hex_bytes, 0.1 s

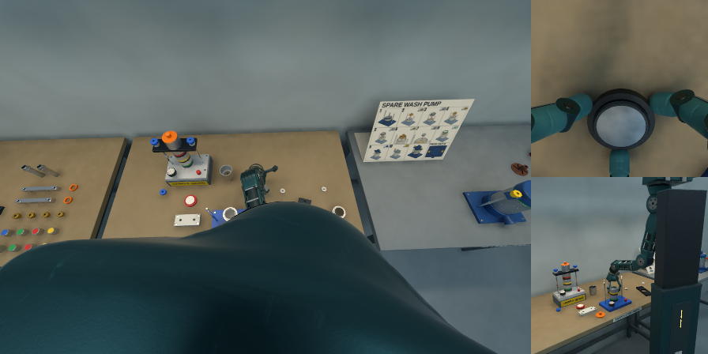R -42 877 386, 0 100 0, -13 0 -99, 56, tips 0 -35 153, 33 19 152, -32 18 152. Base. Camera 892, 0 89 45, 100 0 0

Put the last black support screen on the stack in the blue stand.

80A800809800800800BD88008207EB7D47E67E982B7E67EA800800800
